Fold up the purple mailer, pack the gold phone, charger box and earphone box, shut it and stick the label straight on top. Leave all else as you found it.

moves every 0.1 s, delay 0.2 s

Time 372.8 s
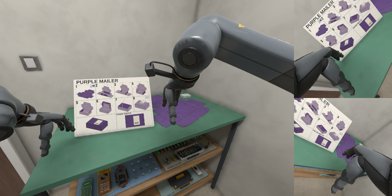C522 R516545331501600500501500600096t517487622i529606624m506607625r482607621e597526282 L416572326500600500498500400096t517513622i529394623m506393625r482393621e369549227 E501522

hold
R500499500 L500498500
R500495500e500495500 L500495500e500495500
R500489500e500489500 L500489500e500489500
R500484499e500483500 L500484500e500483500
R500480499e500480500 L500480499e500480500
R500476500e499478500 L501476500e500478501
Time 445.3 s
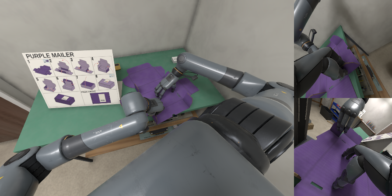C555 R526633353498600501412499452087t517495624i528598625m506600623r483599621e601571300 L506624313492598515412500453000t517463624i524448625m506447625r487451621e411591253 E465555

Lt503477490
hold
L500501503498500499500
L499501505495500498500
L497501508491500496500
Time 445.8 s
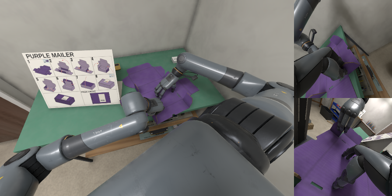C555 R526633353498600501412499452087t517495624i528598625m506600623r483599621e601571300 L506624313492598515412500453000t517462623i524449625m506448624r487452621e411592253 E465555

L496501511488500494500
L494502513485500493500
L493502514484500492500
L492503515483500491500
L492504515483500491500m500506497
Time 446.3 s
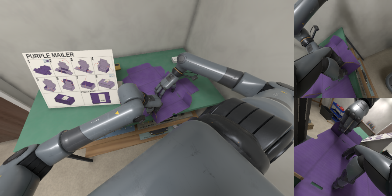C555 R526633353498600501412499453087t516495624i528598625m506600623r483599621e600571301 L505624315501600498412500453000t517462623i524449625m506448624r487452621e412590255 E465555

L492505515485500492500
L491507516491500496500
L491509517
L491511517
R503513501 L490514518
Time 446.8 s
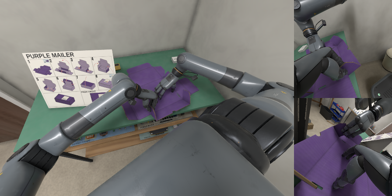C555 R526633353498600501412499453087t516495624i528598625m506600623r483599621e600571301 L502624320515595473412501453000t517462623i524449625m506448624r487452621e415589258 E465555

L490517518502500502500
L491520516504500503500
L492522515504500503500
L493520512503500503500t501484494i499511495m500504498
L495514509502499502500t500496499i500502499m500501500r500502499
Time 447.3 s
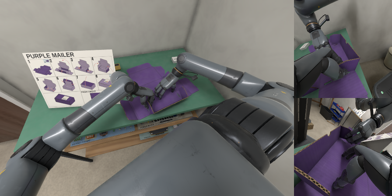C555 R526633354498600501412499453087t516495624i528598625m506600623r483599621e600571301 L499628327513596475411500453000t518462623i524449625m506448624r487450622e416588260 E465555

L497507506t500501500i500499500m500499500r500501499
Lt500501500i500498501m500498500r500499500
L498504504t500501500m500498500r500497500
L498502503t500502500i500498501m500497500r500495501
L499496502500500501500t499507500i501491500m500492500r499492501
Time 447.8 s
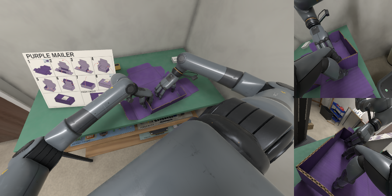C555 R526633353498600501412499452087t517495624i528598625m506600623r483599621e600571301 L497632330512597478412500453000t518464623i524448625m506447624r487451621e417588260 E465555

R503512500 L500481501502500501500t499512500i501487500m500487500r498481501
L501466501504500502500t499516500i502482499m500487500r498476500
L499461504505500503500t499511500i501485499m500488500r498483499
L496464510505501503500t500505500i501492499r499493499
L490477522504500503500
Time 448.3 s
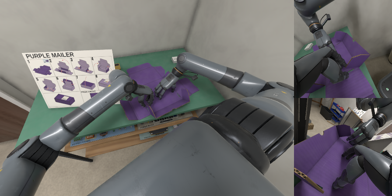C555 R526633353498600501412499452087t517495624i528598625m506600623r483599621e601571300 L497624329510598482412500453023t517475624i525435626m506435624r486434622e415586260 E465555

L485489532504500503500t500499500
L482497537505500502500
L482501538505500502500
L482506537505500503500
L484512532505500503500
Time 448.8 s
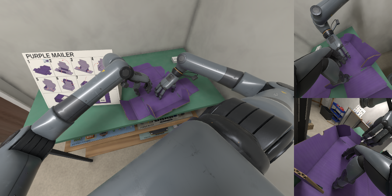C555 R526633353498600501412499452087t517495624i528598625m506600623r483599621e601571300 L490613341505599491412500453035t517479624i526427625m506428624r485427621e415578266 E465555

L490521522505500503500
L495526512505500503500
L498523505505500503500
L500517502505500502500
L501509501
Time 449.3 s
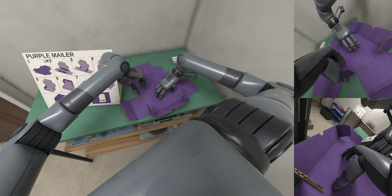C555 R526633353498600501412499452087t517495624i528598625m506600623r483599621e601571300 L484620354499600500412499453035t517479624i526427625m506428624r485427621e420577268 E465555

hold
hold
Lt500499500i500501500m500501500r500501500
Lt500495500i500505500m500505500r500505500
hold
Lt500495500i500505500m500505500r500505500
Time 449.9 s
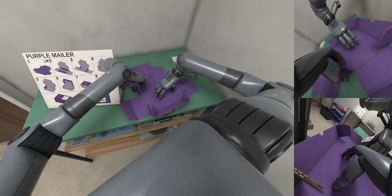C555 R526633353498600501412499452087t517495624i528598625m506600623r483599621e601571300 L484624354498600504412500453034t517479624i526428625m506428624r485427621e419579267 E465555

Lt500496500i500505500m500505500r500505500
Lt500496500i500505500m500505500r500505500
Li500505500m500505500r500505500
Lt500496500i500505500m500505500r500505500
Lt500496500i500505500m500505500r500505500
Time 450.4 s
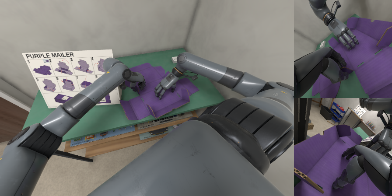C555 R526633353498600501412499452087t517495624i528598625m506600623r483599621e601571300 L483624354498600504412500453019t517472624i525436625m506436625r486435621e419579267 E465555

Lt500496500i499505500m500505500r500505500
Lt500496500i499505500m500505500r500505500
Lt500496500i499506500m500505500r500505500
Lt500495500i499506500m500505500r500505500
Lt500495500m500505500r500505500
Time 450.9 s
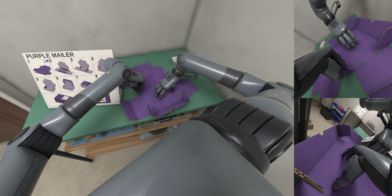C555 R526633353498600501412499452087t517495624i528598625m506600623r483599621e601571300 L483624354498600504412500453007t517467624i524443625m506443625r487443621e419579267 E465555

Lt500495500
Lt500493498i500505498m500502499r501506500
Lt502484494i499510496m500504497
Lt503475488i499514493m500506495r500505498
Lt503474488m500506496r500506497
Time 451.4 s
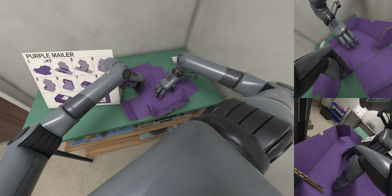C555 R526633353498600501412499452087t517495624i528598625m506600623r483599621e601571300 L484624354498600504412500453000t517464624i524448625m506447625r487448622e419579267 E465555

Lt503474489i499515494m500507497
L501501501502500501500
L502502499505500503500
L503502497507500505500t504474489
L504503495509500506500
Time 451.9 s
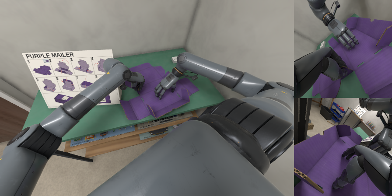C555 R526633353498600501412499452087t517495624i528598625m506600623r483599621e601571300 L484624354497600507412500453000t516463623i524449625m506449624r487449622e419580267 E465555

L506503493511500506500
L506504491512500507500
L506505490512500507500
L507506490512500507500
L508507489508500505500
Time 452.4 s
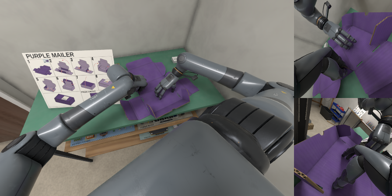C555 R526633353498600501412499452087t517495624i528598625m506600623r483599621e601571300 L485624351486595526412500453000t516463623i524449625m506449624r487449622e414583262 E465555

L508508488503500502500
L509510487
L510512485
L509515485496500499500t508473489i499514494
L508518486493500497500
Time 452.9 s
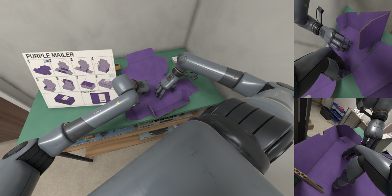C555 R526633353498600501412499452087t517495624i528598625m506600623r483599621e601571300 L488625346481591537412500453000t513463623i524449625m506449624r487449621e413587258 E465555

L508520487492499496500
L507522489492499496500t510473489m500505498
L504517493
L502510496496500499500
hold
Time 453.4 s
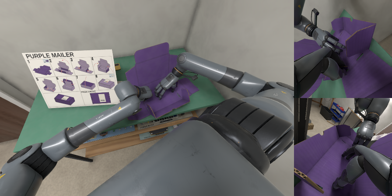C555 R526633353498600501412499452087t517495624i528598625m506600623r483599621e601571300 L492632339485594529412500453000t515463623i524449625m506449624r487449622e413591255 E465555

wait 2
L501507498
L501508498
L501508498t509473488
L501509498
hold
L501510498
hold
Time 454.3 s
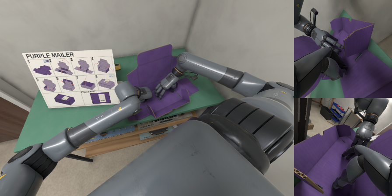C555 R526633353498600501412499452087t517495624i528598625m506600623r483599621e601571300 L492632339485595529411500454000t516463623i524450625m506449624r487449621e413591255 E465555

hold
Lt504474489i499515493m500507497r500505498
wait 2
R503506501i500501500m500500501
R503499500t500498500i500503500m500502502r500502500
R502483497t500494498i501506499m500505501r499506500
R501466493t500492498i501506499m500506501 L500509498
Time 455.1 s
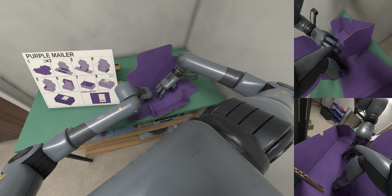C555 R526633353499600500412499452088t517495624i528599625m506601624r483599621e601571300 L492632339485595529412500453000t514463623i524450625m506449624r487450621e414591255 E465555

R500457491i500505499m500505500r500505500
R500458491499500500500r500503500 L500508498
R502460494497502505500
R507464497494505511500
R519475498492506514500
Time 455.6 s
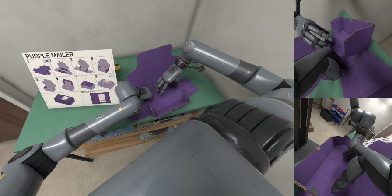C555 R527614348499600500412499453096t516487622i529606624m506607625r482607621e604566297 L492632339485595528412500453000t514464623i524450624m506450624r487450621e414591255 E465555

R530488498492506514500
R537500497492506514500e504515473
R538506497492506514500
R535508497492506514500
R529508497492506514500
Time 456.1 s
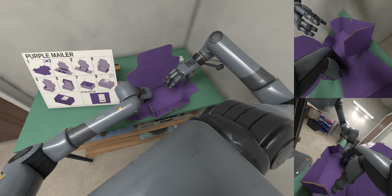C555 R539605346474596489411471464096t516487622i529606624m506607625r482607621e606573285 L492632339485595528412500453000t514464623i524450624m506450624r487450621e413591255 E465555

R521506498493506513500
R514504499493506512500
R507503499495503508500
hold
R499501501500500500500
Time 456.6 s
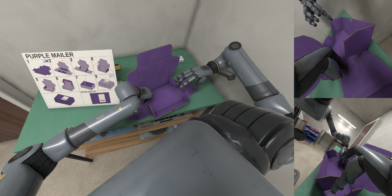C555 R550607345451585482417448478096t516487622i529606624m506607625r482607621e605581276 L492632339485595528412500453000t514464623i524450624m506450624r487450621e413591255 E465555

hold
Rt501500500
Rt518509502i501507497m500503499
Rt548538498i502520490m500515497r499507497
Rt560569480i503529482m500527491r498516493
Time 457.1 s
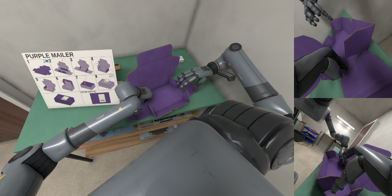C555 R551608345449584481419446479096t517487622i529606624m506607625r482607621e604581276 L492632339485595528412500453000t514464624i524450624m506450624r487450621e413591255 E465555

Rt541589461i504531476m500537482r498524488
Rt500585453r497526484
Rt479556468m500516489r498518487
Rm500507493r499510491
Rt488508497i500503496m500505494
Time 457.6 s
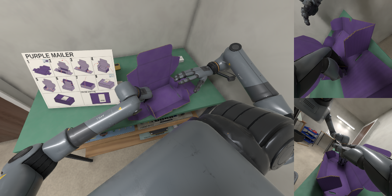C555 R551608345449584481419446479039t577587581i533639601m506646608r479635607e604581276 L492632339485595528412500453000t514464624i524450624m506450624r487450621e413591255 E465555

R500503501t495503499m500504496r500504495
R499515502r500504495
R499528503e497505503
R498534504
R498535505
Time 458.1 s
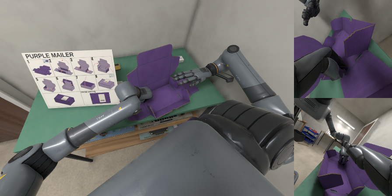C555 R550612345449584481419446479027t559603574i533640600m506653601r478643598e604582277 L492632339485595528412500453000t514464623i524450624m506450624r487450621e413591255 E465555

R498535505t501500500
R498534504
R499527503
R499518504500500499500t497501500
R495509510498500499500
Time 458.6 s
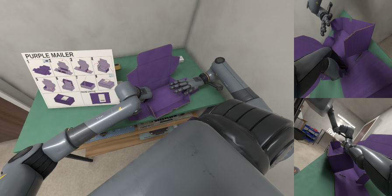C555 R549630347449584481419445479028t560602574i533640600m506653601r478644597e600588280 L492632339485595528412500453000t514464624i524450624m506450624r487450621e413591255 E465555

R491506516496500498500e494500519
R489509520495500498500t500500501e492500523 L500509499
R490512520494501498500t500500501
R491515517493501498500
R492516514494500498500t501499500
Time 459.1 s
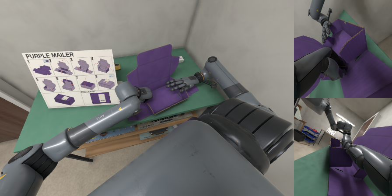C555 R546633355451584476417446483027t558603574i533640600m506653602r478644597e597589288 L492632339485595528412500453000t514464623i524450624m506450624r487450621e414591255 E465555

R492515509496500499500t501499500
R492513504498500499500
R491513499r500499502
R491514497497500499500t502499500r500498503
R494514498t503499500
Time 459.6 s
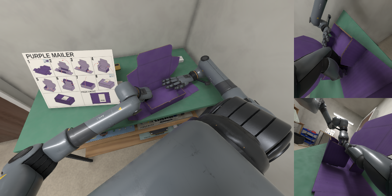C555 R541636360452583471416447486027t557603574i533640600m506653602r478646595e591591298 L492632339485595529412500453000t515464624i524450625m506450624r487450621e413591256 E465555

Rr500498502 L500510500
Rt503499500r500498502
Rr500497503
Rr500496505
Rt502499501
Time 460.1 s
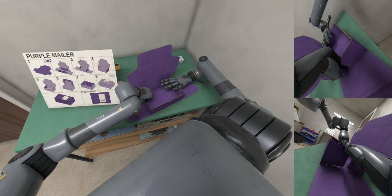C555 R539637360452583472417447485027t559603574i533640600m506653602r478646595e591591297 L492632339486595529412501453000t515464624i524450625m506450624r487450621e414591256 E465555

R500512499r500496505
Rt500500501
Rt497501500
Rt498501500
Rt497501500
Rt496502500
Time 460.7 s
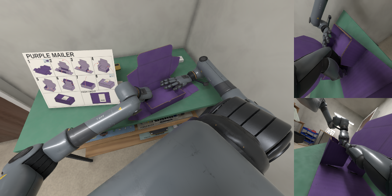C555 R539636360452583472417447485028t561602574i533640600m506653602r478644597e591591297 L492632339486595529412501453000t515464624i524450625m506450624r487450621e414591256 E465555

Rt498501500
L500509500t504478492i499511495m500505497r500503498
Rt501500500 L500506500t501492498i500504498m500502499r500501499
L500502500t500501500i500499500m500499500r500499500
L500497500t500501500i500499500m500499500r500499500
Rt498500500 L500491501t500501500i500498500m500498500r500498500
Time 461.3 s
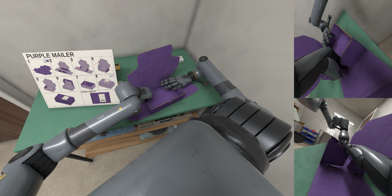C555 R539636360452583472417447485027t558604574i533640600m506653602r478644597e591591297 L492632339486595528412500453000t515464624i524450625m506449624r487450621e414591256 E465555

Rr500498502 L499479501498500496500t500501500i500498500m500498500r500498500
Rt498500501 L498467499496500491500t501504499i501494500m500494500r500495500
Rt496501501 L497462498494500490500t502509499i501486501m500488500r499486500
R500512500t498501500 L495462497495501490500t502513500i501485501m500488500r498483500
Rt498500500 L482471487499501490500t501516500i502483500m500485500r498481500
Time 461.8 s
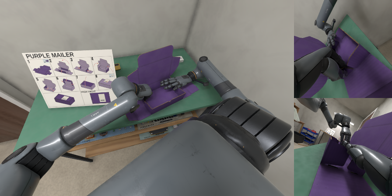C555 R539637360452583472417447485028t560602574i533640600m506653602r478643598e591591296 L492623337491596525412504453004t514467624i524447625m506446624r487446621e411589256 E465555

Rt503499500 L467483476503500491500t501516500i502482499m500482500
Rt503499500 L457496471505499491500t500510500m500485500r499489500
L454506471506499491500t500504500i501492500r499493500
Rt503499500 L458519475506499492500
Rt502499500r500499502 L464529479506499492500
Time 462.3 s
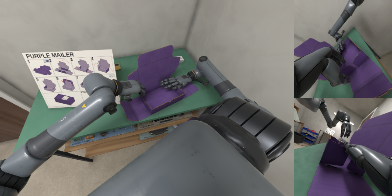C555 R539637360452583472417447485026t555604574i533640600m506653602r478644597e591591297 L480610327508596527414520454048t517487624i526422625m506423624r485424621e398590242 E465555

L477540488506500492500
Rr500499502 L492547498506500492500
Rt504498500r500499501 L509536510506500492500
Rt505498500r500499501 L522519519505500491500
Rr500498502 L527506521504500491500
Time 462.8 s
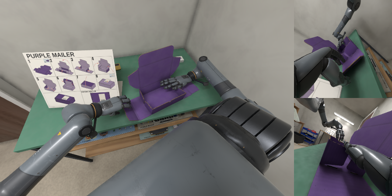C555 R539637360452583471417447485026t555604574i533640600m506653602r478645597e591591297 L466625318523589539419539457051t516487624i527419625m506419624r484419621e392595215 E465555

Rt506498500r500499501 L527503518504500491500
Rt506498500 L522502514504500492500
R501513499t506498500 L516501511504499492500t501501500
R502512499r500500499 L510497507503500492500
R502512499r500500499 L506491504502500493500
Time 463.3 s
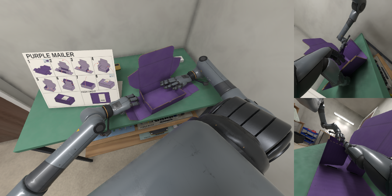C555 R539636360452583472416447485027t558603574i533640600m506653602r478643599e591591297 L478629326537581547426556461051t516487623i527419625m506419624r484419621e399602220 E465555

Rt502499501r500500498 L506485505501501495500t502498500
Rr500501497 L509480506t502496500
Rt500500501r500501497 L514477510497502501500t502494500
Rr500501496 L520476513494503503500t502492500
Rt501500500r500502495 L525478516493503504500t502491500
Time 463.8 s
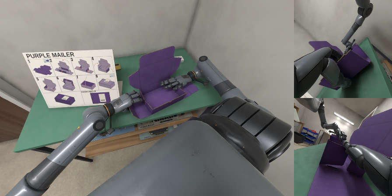C555 R539636360452583471416447485028t560602574i533640600m506653602r478642600e591591297 L481623328544575549432564464057t516493623i527419625m506419624r484419621e400601221 E465555

R501512500t499500500r500502495 L528482517492504504500t502491500
Rt501499500r500502495 L528488517492504503500t502492501
R501512499t499501500r500501498 L526492516494503503500
Rt496502500 L520489513496501503500
R501511499r500499502 L514483509497500504500t501497500
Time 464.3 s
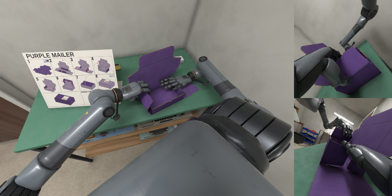C555 R539637359452583471416447486028t560602574i533641600m506653602r478646593e591591297 L493612334542583537426555461050t517486623i527419625m506419624r484419621e405599237 E465555

Rt502499500r500498503 L504474504497500505500
Rr500498504 L493468499496500507500t499500500
R501512499t503499500r500498505 L475477491497499507500
Rt504498500r500498505 L460491484499499506500t499502499
Rt504498500r500497505 L453500480500499506500t499503499
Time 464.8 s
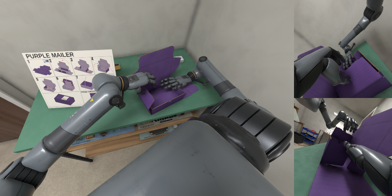C555 R539637360452583471416447486026t555604574i533641599m506653602r478646592e591591297 L497601336535589530421545458048t518483624i527419625m506419624r484419621e406593248 E465555

Rt504498500 L452501479501499506500
Rr500497504 L453503480501499506500t500503500
Rt505498501r500497504 L455508481500499506500e479495462
R502512498t505498501 L466523486500499506500
Rr500497503 L479540492500498506500
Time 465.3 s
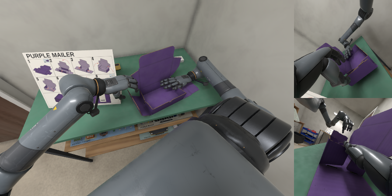C555 R539637360452583471416447485027t556604574i533641599m506653602r478645595e591591297 L473598325524592532418537457051t517487623i527419625m506419624r484419621e392588233 E465555

L490551497500498506500
Rt504498500 L497551500500499506500
R501512499i500501499 L501534502
Rt503499500r500498502
Ri500502497 L501503502
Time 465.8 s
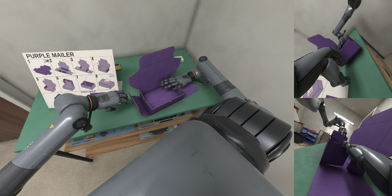C555 R539637360452583471416447486027t558603574i533641599m506653602r478643598e591591297 L462618320513593534415528455052t517488623i527419625m506419624r484419621e391592220 E465555

Rt503499500i500501498
Rr500499501
Rt503499500i500501499 L506500506501500498500
Rt503499500i500501499r500500501 L518499513504500492500
Rt503498500 L526497517506500488500
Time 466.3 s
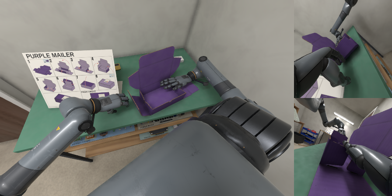C555 R539637360453583471416447486027t559603574i533640600m506653602r478643598e591591297 L462621320513593534415528455052t517488623i527419625m506419624r484419621e391593219 E465555

Rt504498500i500501498 L525494516507500486500
Rt502499500 L523492515508500485500
L525492515508500484500
Ri500501499 L528494517507501483500
Ri500501499 L530497519505503483500
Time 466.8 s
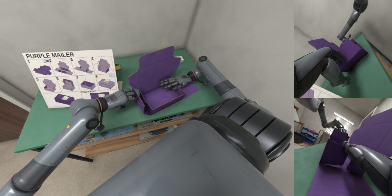C555 R539637360453583471416447486027t559603574i533640600m506653602r478644597e591591297 L474618326531584544423550459052t517488623i527419625m506419624r484419621e397599221 E465555

L530498520501504486500
Ri500502498 L529499519497505493500
Ri500503496 L527500517494505501500i500498500
L522504515491503509500
Rt502499500i500501499 L516508512490501514500
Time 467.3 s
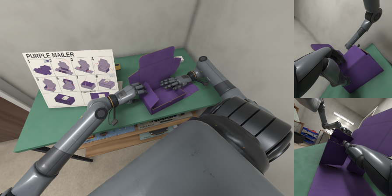C555 R539637360453583471416447486027t558603574i533640600m506653602r478644597e591591297 L489615335554571546437570466051t517488623i527420625m506419624r484419621e404602230 E465555

Ri500502497 L511511508490500517500
Ri500501499 L508513506491500517500t500499500i500505500m500505500r500505500
Rt502499501i500501499 L506514505491500517500t500499500i499511500m500510500r501511500
Rt501499501i500502497r500498501 L503515504491499517500i499512500m500512500r501512500
Rt502499501i500501498 L499514502491499517500t500491500i500501500m500499500r500502500
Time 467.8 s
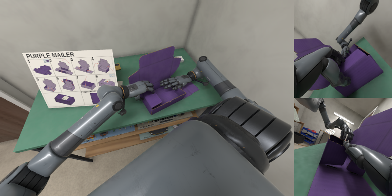C555 R539637360453583471416447486027t557604574i533641599m506653602r478644597e591591297 L497619339536588531422547459053t517489623i527419625m506420624r484420621e409597245 E465555

Rt503499500r500498501 L495512500491500516500
Rt505498500i500500499 L492510499492500516500t500489499i500501499m500499499r500500499
Ri500501499r500500501 L494511499493500514500r500503499
Rt504498500i500501499r500501500 L497513501493500513500
Rt505498500i500501499 L500514503494500511500t500498500m500503500r500503500
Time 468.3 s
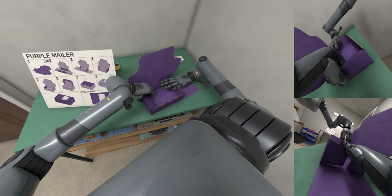C555 R539637360453583471416447486026t557603574i533640600m506653602r478643597e591591297 L494625337508598516413515453041t517480623i526422625m506423624r485426621e411590255 E465555

Ri500502498r500498503 L501510503496500507500t500498500i500504500m500502500
Ri500502497 Lr500500501
Ri500502497r500496504 Lr500501500
Rt504498500i500501499r500497504 L500501502
Ri500501499r500497503
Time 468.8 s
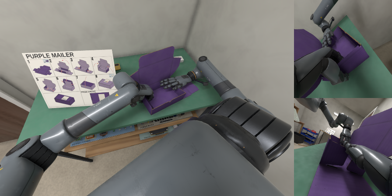C555 R539637360452583471416447486027t558603574i533641599m506653602r478645596e591591297 L494629337492599508412497453032t517475623i526426624m506427624r485430621e414586260 E465555

Ri500501499
Rt504499500i500501498 Lt500498500i500505499m500503500
Rt506498500
Rr500498502
Ri500501499 L499505502499500501500
